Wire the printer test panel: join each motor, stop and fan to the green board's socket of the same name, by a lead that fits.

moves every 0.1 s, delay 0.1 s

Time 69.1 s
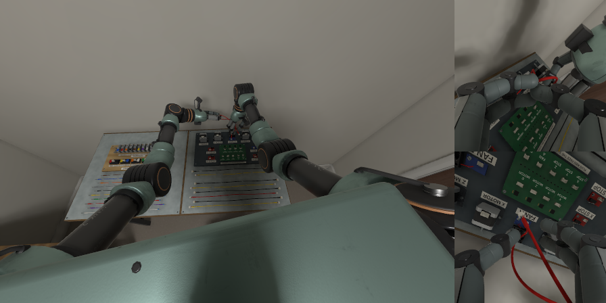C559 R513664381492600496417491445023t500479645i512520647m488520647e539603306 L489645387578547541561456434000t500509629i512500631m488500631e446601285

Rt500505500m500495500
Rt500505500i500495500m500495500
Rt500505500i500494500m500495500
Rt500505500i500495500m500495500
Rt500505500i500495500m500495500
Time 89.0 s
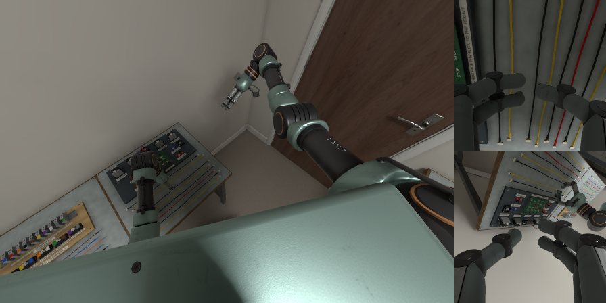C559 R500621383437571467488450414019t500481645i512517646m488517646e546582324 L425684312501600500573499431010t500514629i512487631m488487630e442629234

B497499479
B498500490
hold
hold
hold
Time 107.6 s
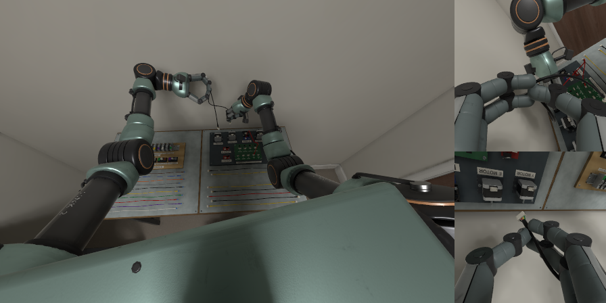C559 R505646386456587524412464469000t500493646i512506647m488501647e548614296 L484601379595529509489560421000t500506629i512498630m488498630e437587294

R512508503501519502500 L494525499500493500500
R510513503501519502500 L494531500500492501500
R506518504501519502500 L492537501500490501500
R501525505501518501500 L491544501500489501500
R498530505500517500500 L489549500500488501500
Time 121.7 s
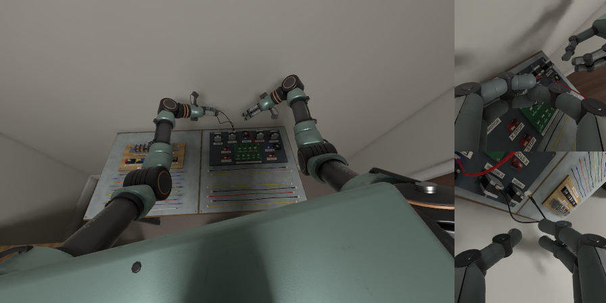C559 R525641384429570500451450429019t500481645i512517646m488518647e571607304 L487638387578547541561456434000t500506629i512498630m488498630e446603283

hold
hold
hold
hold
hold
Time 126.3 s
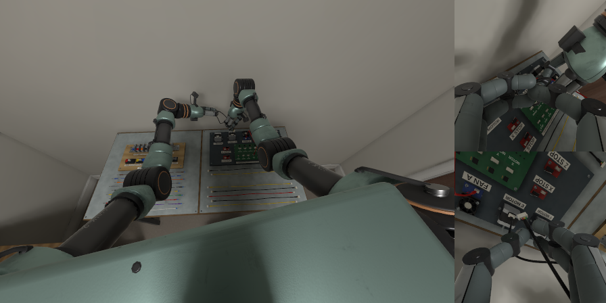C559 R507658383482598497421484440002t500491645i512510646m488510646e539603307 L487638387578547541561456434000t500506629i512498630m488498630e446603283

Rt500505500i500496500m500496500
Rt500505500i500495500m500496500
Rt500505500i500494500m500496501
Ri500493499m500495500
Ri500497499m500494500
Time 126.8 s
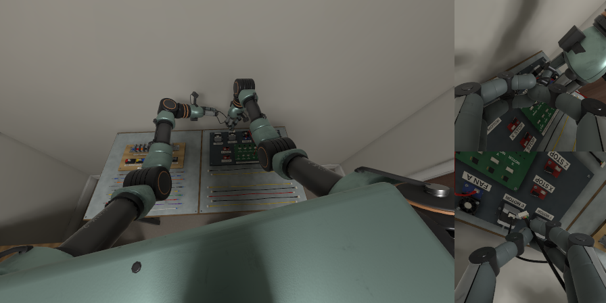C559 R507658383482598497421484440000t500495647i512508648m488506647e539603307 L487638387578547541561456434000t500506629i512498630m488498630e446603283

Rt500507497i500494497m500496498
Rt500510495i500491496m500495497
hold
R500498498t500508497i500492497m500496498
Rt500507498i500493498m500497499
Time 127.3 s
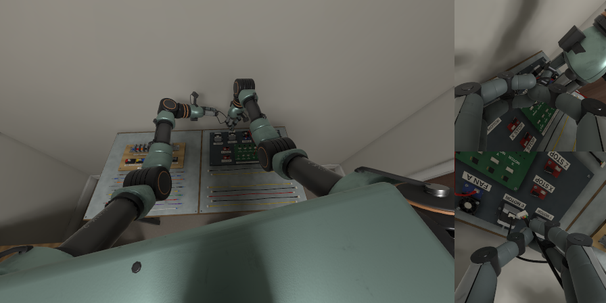C559 R507658383482598497421484440000t500496647i512507648m488503647e539603307 L487638387578547541561456434000t500506629i512498630m488498630e446603283

hold
R499499498t500506497
Ri500493497
Rt500507496
hold
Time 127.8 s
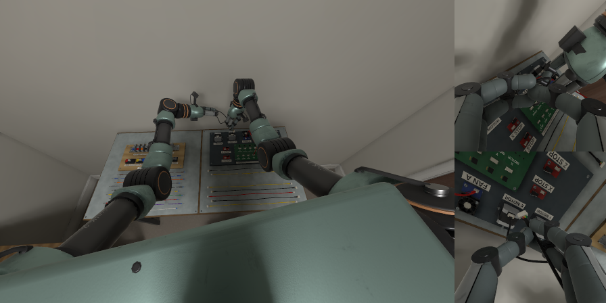C559 R507658382482598497421484440000t500496647i512507648m488504647e538603307 L487638387578547541561456434000t500506629i512498630m488498630e446603283

Ri500493497m500496498
hold
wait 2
Rt500506497i500494497m500498498
Rt500499498i500500498m500503499
Rt500491499i500506499m500509500
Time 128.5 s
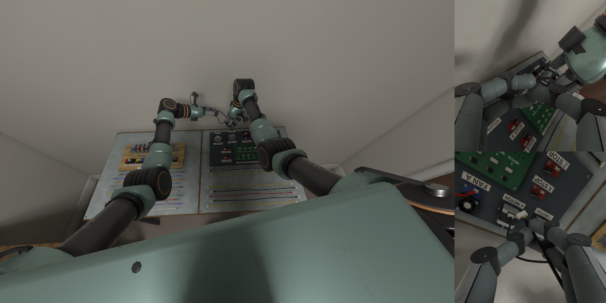C559 R507658382482598497421484440000t500496647i512507648m488504647e538603307 L487638387578547541561456434000t500506629i512498630m488498630e446603283

Rt500488499i500508499m500511500
Rt500488500i500510500
Rt500493500i500506500
Rt500498500i500502500
hold
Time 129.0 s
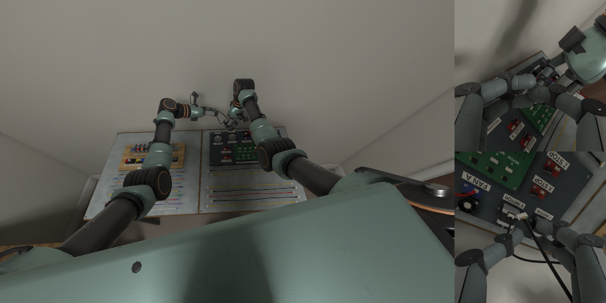C559 R507658382482598497421484440015t500483646i512516647m488515646e538603307 L487638387578547541561456434000t500506629i512498630m488498630e446603283

hold
hold
hold
hold
hold
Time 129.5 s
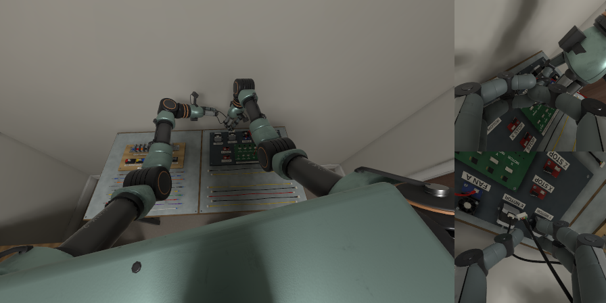C559 R507658382482598497421484440015t500483646i512515647m488515646e538603307 L487638387578547541561456434000t500506629i512498630m488498630e446603283

hold
hold
R500500499
R499501499t500504500i500496500m500496500
Rt500505500i500495500
Rt500505500i500495500m500496500
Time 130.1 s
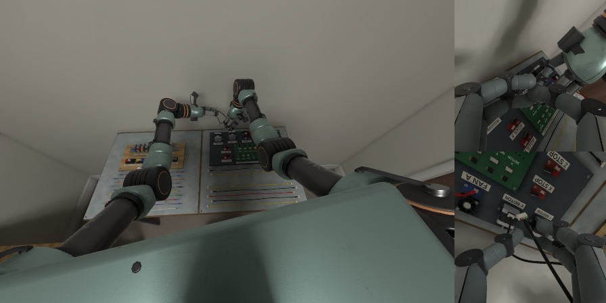C559 R507658383482598497421484440014t500484645i512515647m488515646e538602307 L487638387578547541561456434000t500506629i512498630m488498630e446603283

Rt500505500i500495500m500495500
Rt500505500i500495500m500495500
Rt500505500i500495500
Rt500505500i500495500m500495500
Rt500502499i500498499m500499499
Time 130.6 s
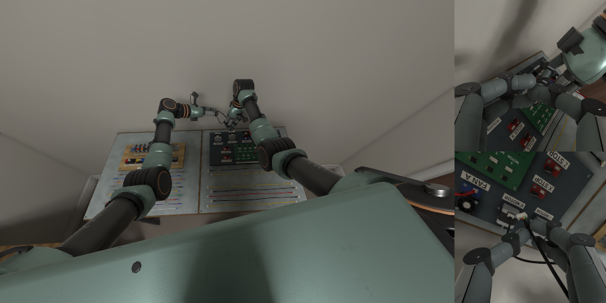C559 R506658383482598497421484440000t500492646i512508647m488508647e538602307 L487638387578547541561456434000t500506629i512498630m488498630e446603283

Rt500506498i500495498m500496499
Rt500507497i500494497m500496498
Ri500494498m500496499
hold
Rt500503499i500495499m500499500
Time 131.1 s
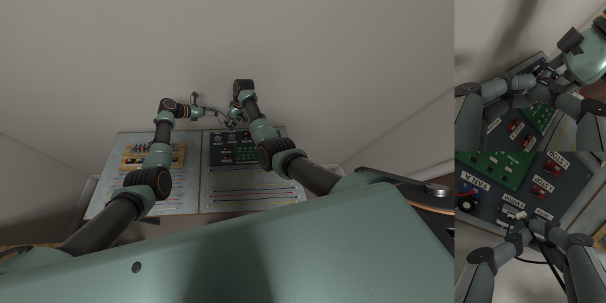C559 R506658383482598497421484440000t500494645i512507647m488504646e538602307 L487638387578547541561456434000t500506629i512498630m488498630e446603283

Ri500496499 Lt500486490
Lt500493494i500505496m500504496
Lt500507498i500491499m500490499
Ri500496498 Lt500517501i500481500m500481500
Lt500519503i500479501m500479502
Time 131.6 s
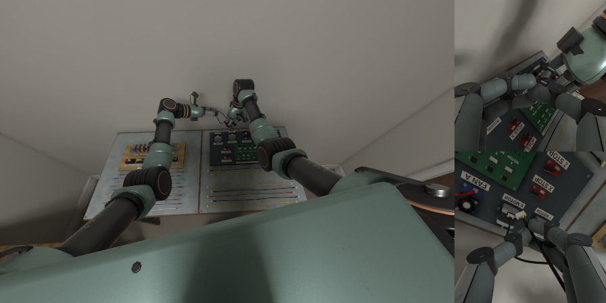C559 R506658383482598497421484440000t500494646i512506647m488504646e538602307 L487638387578547541561456434000t500506628i512497629m488497629e446603283

Lt500515503i500480501m500481502
Lt500506501i500486501m500487501
Li500491500m500491500
Lt500499499i500497500m500497500
Li500504500m500503500
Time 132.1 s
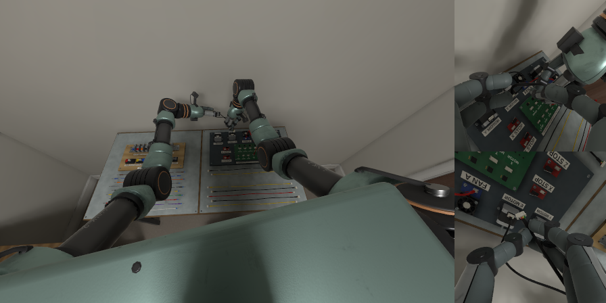C559 R506658383482598497421484440000t500494646i512506647m488504646e538602307 L487638387578547541561456434035t500524630i512472630m488472631e446603283

Li500506500m500506500
Li500506500
L499498498
hold
L498498497m500501500
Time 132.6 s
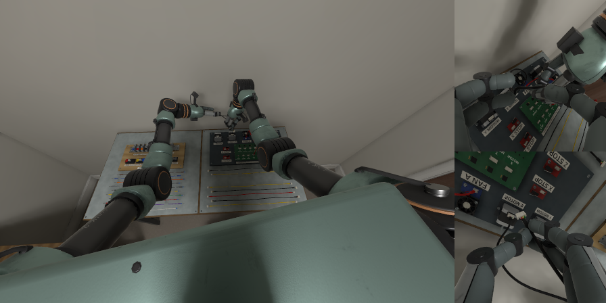C559 R506658383482598497421484440000t500494646i512506647m488504646e538602307 L486638387578547541561456434029t500523629i512477630m488477630e446604283

R500498499 L494495495
R500497499 L489493493
R500493498 L485490490
R500488498 L481488488
R500483498 L479486487
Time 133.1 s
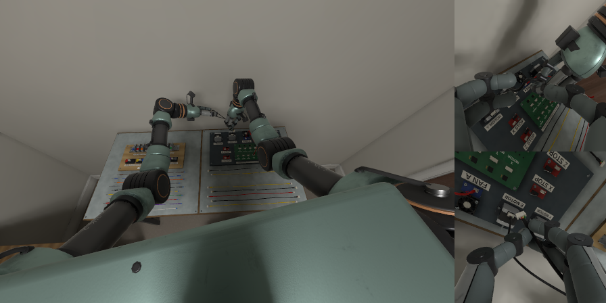C559 R506658383482598497421484440000t500494646i512506647m488504646e538602307 L482635384578547541561456434029t500523629i512478630m488477630e445606280

R500480498 L480487488
R500485499 L487491492
hold
hold
L501499499
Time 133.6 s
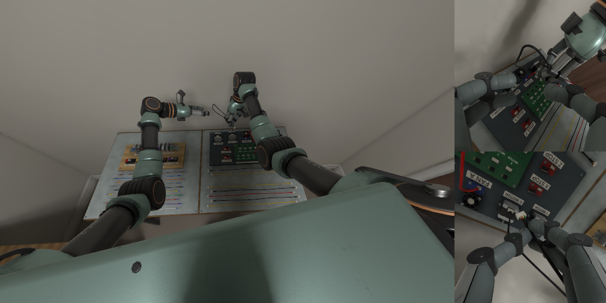C559 R507651383482598497421484440000t500494646i512506647m488504646e538602308 L475631381578547541561456434029t500523629i512478630m488477630e441609277

hold
hold
R515506499502507502500 L496500494501501502500
R531514499503513505500 L493500491502501503500
R541518498504516506500 L491501488502500504500
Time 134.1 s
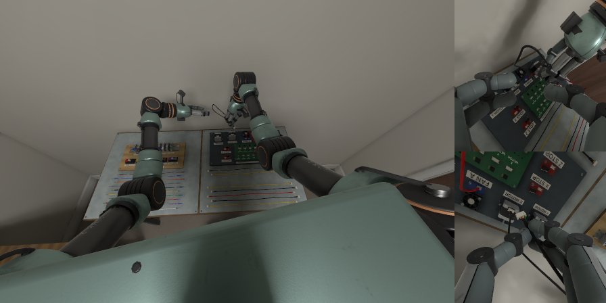C559 R508652383481598499420484443000t500494646i512506647m488504646e540603307 L474631380578547541561457434029t500523629i512478630m488477630e441609277

R543514498504516507500 L492501487503500505500
R543512495505516507500 L491502486503501505500
R543510492505515507500 L489502486503501505500
R541506487505514507500 L487501485503501506500
R541503483506514507500 L486502482503501507500
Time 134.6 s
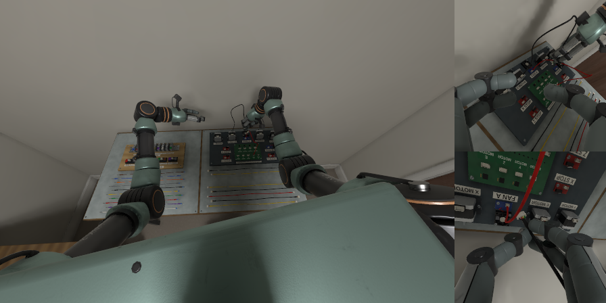C559 R529660382471595513409477466000t500494646i512506647m488504646e559615296 L469632374574552543564465432029t500523629i512478630m488477630e440614271

R538503478506515508500 L484502478504501508500
R531505477505514509500 L483502474504501509500
R518514483505513509500 L481503471505501510500
R506526490505512509500 L478504470505501511500
R497537497504512507500 L477504470505501511500
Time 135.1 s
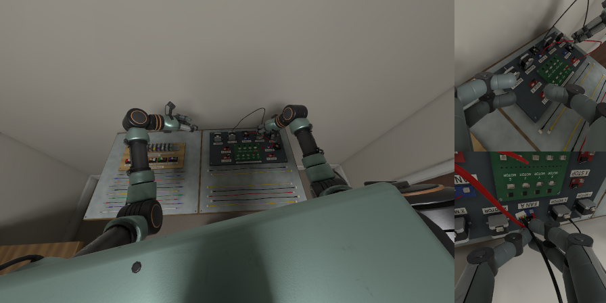C559 R546663374463588530407466486000t500494646i512506647m488504646e582620278 L460634363566559546567480429029t500523629i512478630m488477630e437620261

R494541501503510505500 L478503472505501511500
R495538502502507503500 L481503474504502510500
R498530500 L484503477504502508500
R499517498 L491501485502501505500
L497500494501500502500
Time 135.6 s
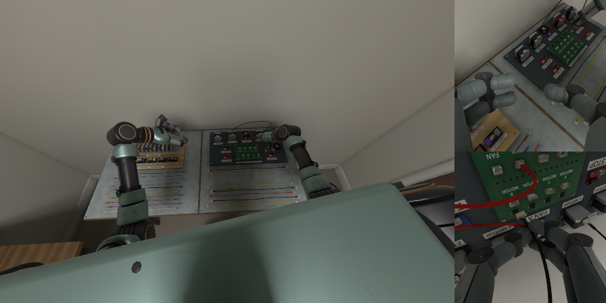C559 R545682374461583539409458498000t500494646i512506647m488504646e579624272 L450636350556566550567498426029t500523629i512478630m488477630e434626248

hold
hold
hold
hold
R499498500 L499499499
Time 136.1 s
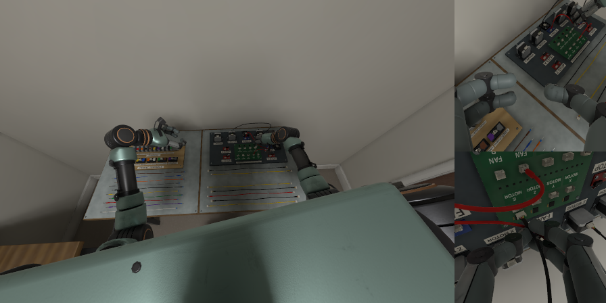C559 R545683374461583539409459498000t500494646i512506647m488504646e578624272 L449636349555567550567500426029t500523629i512478630m488477630e433626247

hold
hold
hold
R500501499501503500500
R500503499501505500500
R499504498501506499500
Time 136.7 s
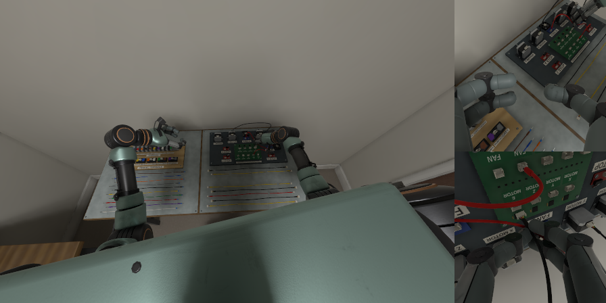C559 R545683374462583540409459499000t500494646i512506647m488504646e578624272 L449636349555567550567500426029t500523629i512478630m488477630e433626247

R499504499501505499500
R499504499500504500500
R500504499
R501503499500500500500
R501503499
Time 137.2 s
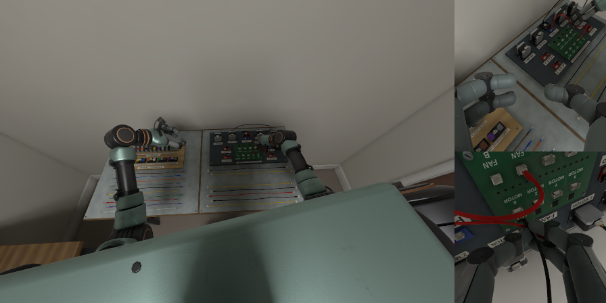C559 R545686374465583543409459506000t500494646i512506647m488504646e576625271 L449636349555567550567500426029t500523629i512478630m488477630e433626247

hold
hold
hold
Rt500504498i500495498m500498499
Ri500494498
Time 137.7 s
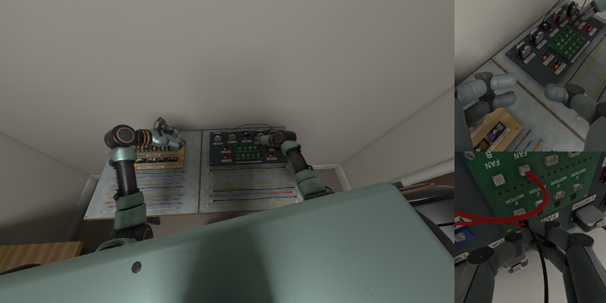C559 R545687374465583543409459505000t500494645i512507647m488504646e576625271 L449636349555567550567500426029t500523629i512478630m488477630e433626247

Rt500505498
R500499499m500497499
R500496499
R500495499
hold
R500498498
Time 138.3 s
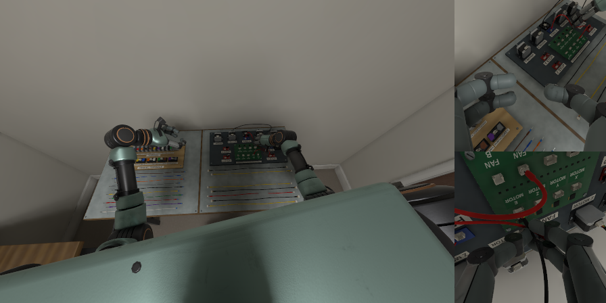C559 R545686374465583543409459506000t500494645i512506647m488504646e576625271 L449636349555567550567500426029t500523629i512478630m488477630e433626247

R500501498
R500502499
R500502499
R500502499
hold
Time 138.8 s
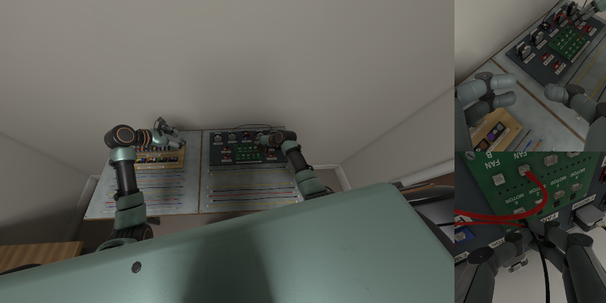C559 R545687374465583543409459505000t500495645i512506647m488504646e576625271 L449636349555567550567500426029t500523629i512478630m488477630e433626247

hold
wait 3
R500502498t500509496i500491496m500495498
R501504498t500512494i500488495m500493497
R501505498m500492497
R502506498t500512493i500487494m500492496
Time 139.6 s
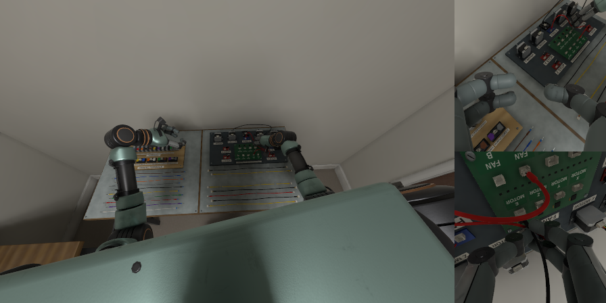C559 R545687374465583544409459505000t500496645i512507647m488503646e576625271 L449636349555567550567500426029t500523629i512478630m488477630e433626247

R502506498t500512493m500491496
R502507498t500513493i500486494
Rt500513493i500485493m500491495
hold
hold
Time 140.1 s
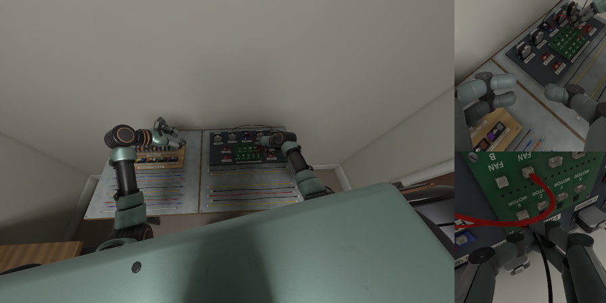C559 R545688374465583544409459505000t500497644i512507647m488502645e576625271 L449636349555567550567500426029t500523629i512478630m488477630e433626247

Rt500514492i500484493m500490495
hold
R501506497
R501508497t500514492
hold
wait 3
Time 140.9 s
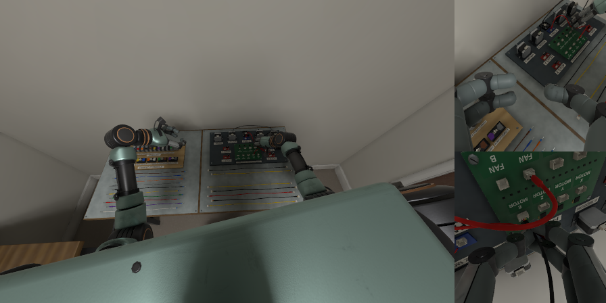C559 R545689374465583544409459505000t500498644i512507647m488502645e576625271 L449636349555567550567500426029t500523629i512478630m488477630e433626247

hold
hold
R500501498t500513493
R500497499t500511495i500486495m500492497
R499496499t500509495i500488495m500493497
R499495500t500509496m500494498
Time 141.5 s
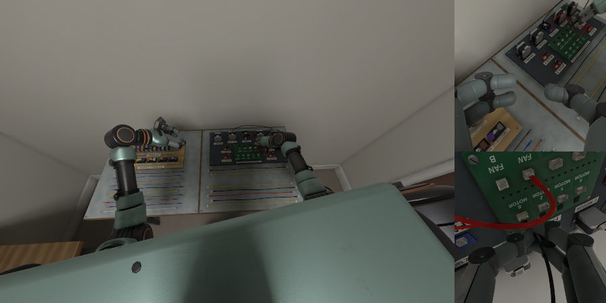C559 R545688374465583543409459505000t500497644i512506647m488502645e576625271 L449636349555567550567500426029t500523629i512478630m488477630e433626247

R499495499t500505498i500492497m500497499
Rt500502499i500495498m500499500
Rt500504498i500494497m500498499
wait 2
R500499499
R501501499i500494498
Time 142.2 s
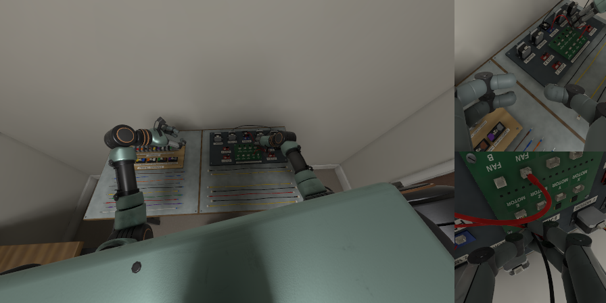C559 R545688373465583543409459505000t500495645i512505647m488503646e576625270 L449636349555567550567500426029t500523629i512478630m488477630e433626246

R501502498
R502503498
R502504498
R502505498t500506498i500493497m500497499
Rt500506497m500496498
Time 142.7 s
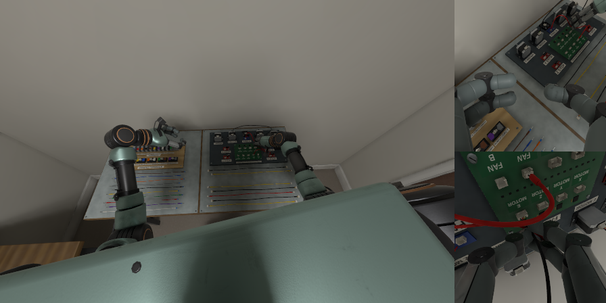C559 R545688374465583544409459505000t500496645i512506647m488503646e576625271 L449636349555567550567500426029t500523629i512478630m488477630e433626247

Rt500507497i500492497
Rt500507496i500491496m500495497
Rt500508496i500490496m500494498
Rt500509495i500489495m500494497
Rt500510495m500493497
Ri500488495
R501505497t500511495i500487495m500492497
R500506497t500512494m500492496
Ri500486494m500491496
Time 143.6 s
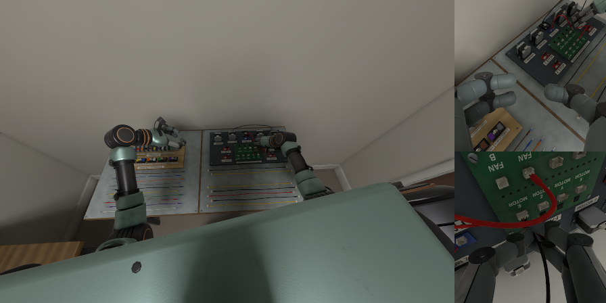C559 R545688374465583544409459505000t500497644i512506647m488503646e576625271 L449636349555567550567500426029t500523629i512478630m488477630e433626247

R501506497t500512493
hold
hold
hold
hold
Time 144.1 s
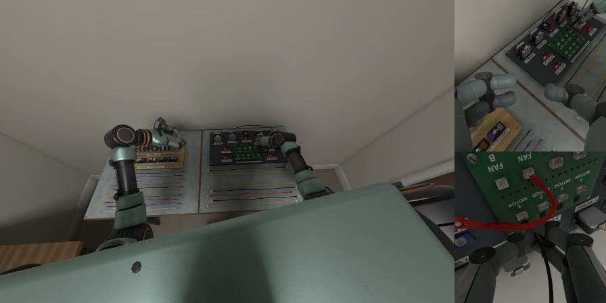C559 R545689374465583544409459505000t500498644i512507647m488502646e576625271 L449636349555567550567500426029t500523629i512478630m488477630e433626247

hold
Rt500513493i500484493m500490495
R501506497m500489495
R501507497
R502508497
R502509497
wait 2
R501503497
R500499498t500510494i500486494m500492496
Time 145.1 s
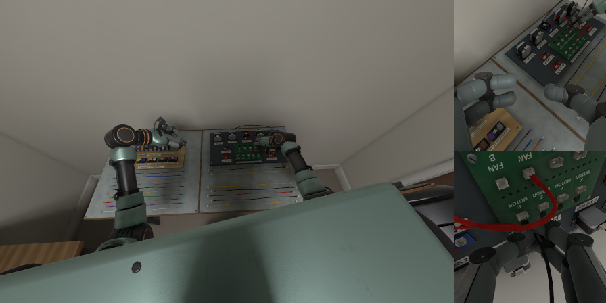C559 R545689375465582544409458505000t500498644i512507647m488502646e576625272 L449636349555567550567500426029t500523629i512478630m488477630e433626248

R499496499t500509495i500487495m500493496
R499495499t500508496i500488495m500494497
R499495499t500507497i500491496m500496498
Rt500503499i500494498m500499500
hold
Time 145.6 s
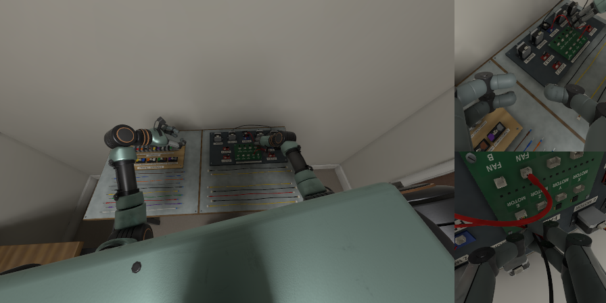C559 R545688373465583543409459506000t500496645i512505647m488502645e576625270 L449636349555567550567500426029t500523629i512478630m488477630e433626246

Rt500504498m500498499
Rt500505498
Ri500494497
hold
hold
hold
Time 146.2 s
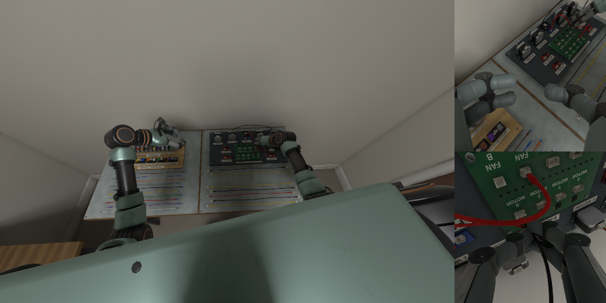C559 R545688374465583543409459505000t500496645i512505647m488503646e576625270 L449636349555567550567500426029t500523629i512478630m488477630e433626246

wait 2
R500499498
R501501498
R501502498
R502503498
R502504498m500497499
R501505497t500506497i500492497m500496498
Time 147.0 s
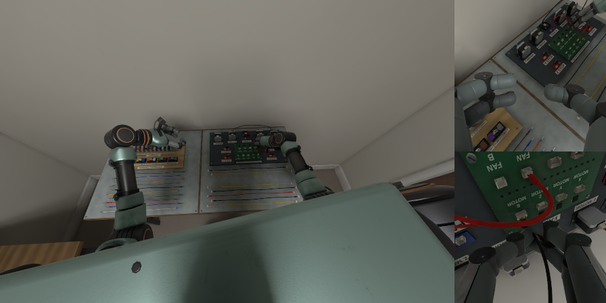C559 R545688374465583544409459505000t500497645i512506647m488503646e576625271 L449636349555567550567500426029t500523629i512478630m488477630e433626247

Rt500506497m500495498
Rt500507496i500491496
Rt500508496i500490496m500494497
hold
Rt500509496i500489496m500493497
R501505497t500510495i500488495m500493497
R502507497
Rt500511494i500487494m500491496
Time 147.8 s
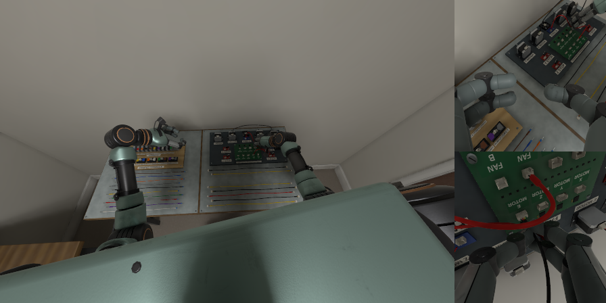C559 R545688374465583544409459505000t500497645i512506647m488503646e576625271 L449636349555567550567500426029t500523629i512478630m488477630e433626247

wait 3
R501506497
Rt500514492i500484493m500489494
Ri500483493
R501507497
R502508497
R502509496
hold
